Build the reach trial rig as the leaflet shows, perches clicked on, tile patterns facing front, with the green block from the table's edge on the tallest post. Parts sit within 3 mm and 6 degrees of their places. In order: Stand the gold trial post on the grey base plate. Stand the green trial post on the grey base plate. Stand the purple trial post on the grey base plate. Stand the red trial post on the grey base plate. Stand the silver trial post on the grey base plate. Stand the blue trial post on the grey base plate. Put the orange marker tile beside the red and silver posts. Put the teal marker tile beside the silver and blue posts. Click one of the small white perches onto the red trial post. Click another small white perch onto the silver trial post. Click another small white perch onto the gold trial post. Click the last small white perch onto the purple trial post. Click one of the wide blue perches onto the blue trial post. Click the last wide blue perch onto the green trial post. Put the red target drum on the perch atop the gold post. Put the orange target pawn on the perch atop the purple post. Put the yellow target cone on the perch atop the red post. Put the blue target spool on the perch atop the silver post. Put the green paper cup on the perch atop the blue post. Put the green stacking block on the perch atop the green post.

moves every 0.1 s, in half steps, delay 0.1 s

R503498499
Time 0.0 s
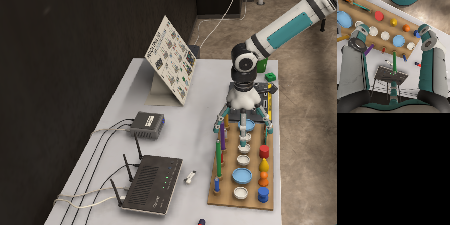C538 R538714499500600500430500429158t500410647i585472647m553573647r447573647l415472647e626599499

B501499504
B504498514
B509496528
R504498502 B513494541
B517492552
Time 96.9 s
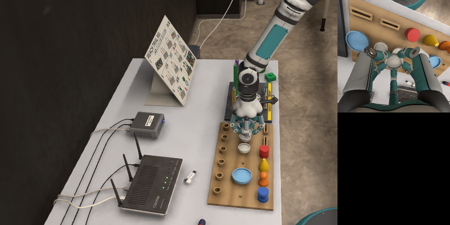C538 R549747540500600499426499433039t500474645i526492645m517523646r483523646l474492645e605601525

R528480597
R528480597
R528480597
R528480597
R526478596
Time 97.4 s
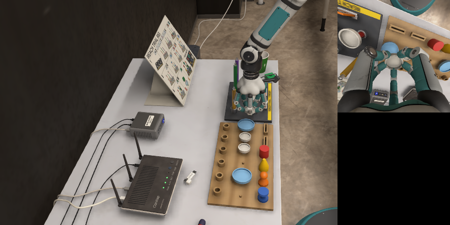C538 R555742564500600499426499433039t500474645i526492645m517523646r483523646l474492645e611599536

R526478596
R528482597
R528488597
R528498595t500523487m477472477r523472477
R528510595
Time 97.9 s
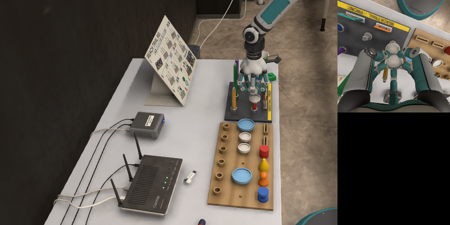C538 R563739593500600499426499433039t500474645i526492645m517523646r484523646l474492645e616601547

R530522589
R526532578
R521534559
R513530534
R507520513
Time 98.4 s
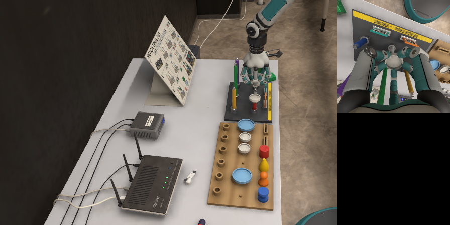C538 R568747609500600499426499433039t500474645i526492645m517523646r484523646l474492645e614609559

R504508502i469510480m476472477l532511478
hold
hold
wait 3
R499498497
hold
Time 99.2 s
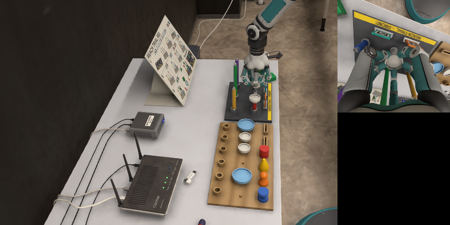C538 R569748609500600499426500433039t500474645i526492645m517523646r484523646l474492645e614609560

hold
Ri469511480m475473476
hold
hold
R503502499499500502500
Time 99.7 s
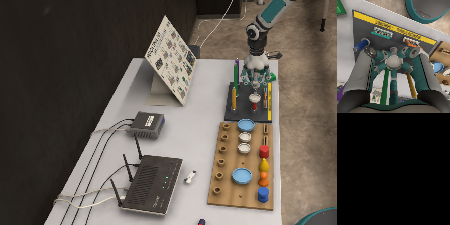C538 R568748609500600499426500433039t500474645i526492645m517523646r483523646l474492645e614609560

R504506500
R504512500m476472476r524472476l532512478
R503516499
R501520498502500501500
R501520498
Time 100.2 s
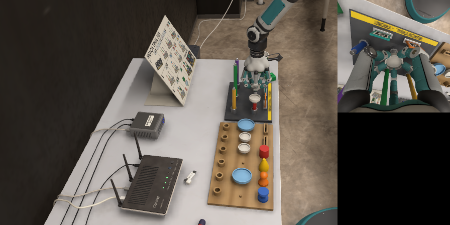C538 R568752609499600499426499433039t500474645i526492645m517523646r484523646l474492645e613611562

R501520498
R504526497
R504526497t500525485i467510478m479471477r521470477l534511477
Ri466511477m478470476r522469476l535511476
hold
hold
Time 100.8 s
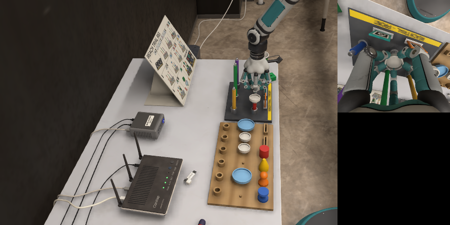C538 R568753610499600500426499433039t500474645i525492644m517523645r483523646l475492645e612612562

R502508496
R504492497
R503480499
R503470499
R504476497
hold
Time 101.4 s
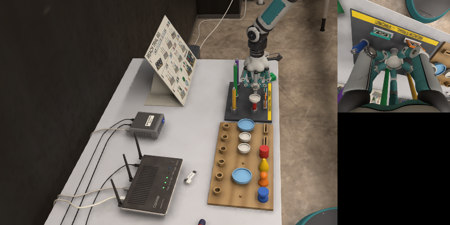C538 R568749609499600500426499433039t500474645i525492645m517523645r483523646l474492645e614609560

R501498498
hold
hold
R503506499
R503514499
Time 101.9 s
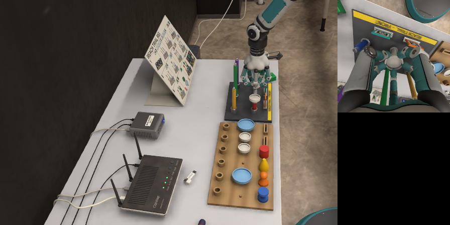C538 R568749609499600500426499433039t500474645i525492645m517523645r483523646l474492645e614610560

R503516499
R501514498t500520489i473509484m482476483r518476483l528509483
R501510498t500507497i490503496m493491496r507491496l510503496
Rt500499500i499500500m500500501r500500501l500500501
R503500499i501500500m501500500r500501500l499500500
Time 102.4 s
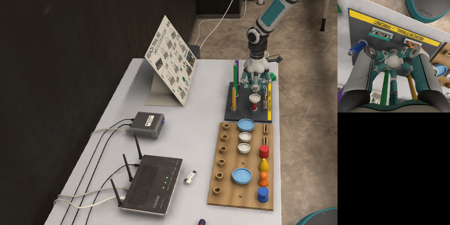C538 R568753609499600500426499433041t500473645i526492645m517523646r482523646l474491646e613611562

Rm500500499r500500499
Rt500500499i500500499m500500499r500500499l500500499
Rt500498499i502499499m501502499r499501499l498499499
Rt500496500i503499500m502503500r498503500l497499500
Ri504499500m503503500r497503500l497499500
Rm501502500r498502500l497499500
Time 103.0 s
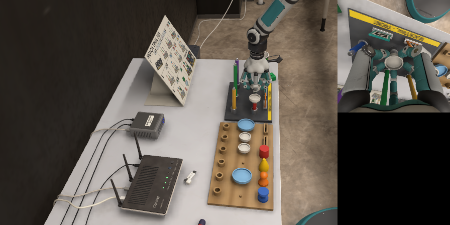C538 R568753609499600500426499433048t500469645i529491645m519526645r480526646l470490646e613612562

R501496498t500498501i502499501m501501501
R502482496t500497501i502499502r500501501l498499501
R500466491
R495454468l499500501
R487450443500502500500
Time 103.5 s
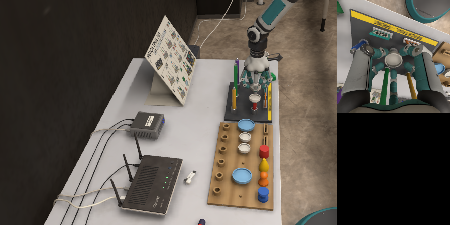C538 R568748608499600500426499433054t500466646i533489647m521528646r479528647l467489647e615608558

R481460422500504500500
R476474405500504500500
R474488400498504499500
R473500399498504499500
R472510401500504500500
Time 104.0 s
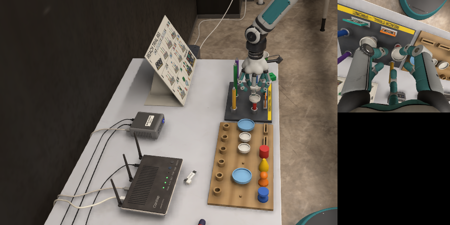C538 R561741582500600500424500436054t500465646i533489647m521528646r479529647l467489647e614600544

R473514402
R473514402497504501500
R472512401497504501500
R471514402499504502500
R471518402500504500500
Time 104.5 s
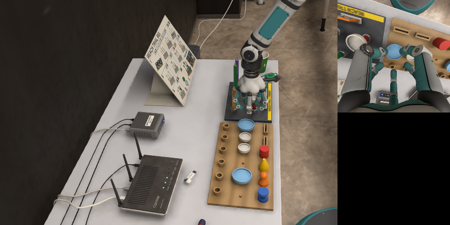C538 R553745557500600500422500438054t500465646i533489647m521528646r479529647l467489647e608600533

R472526405
R473532411499504502500
R476540419
R481546431
R487542452
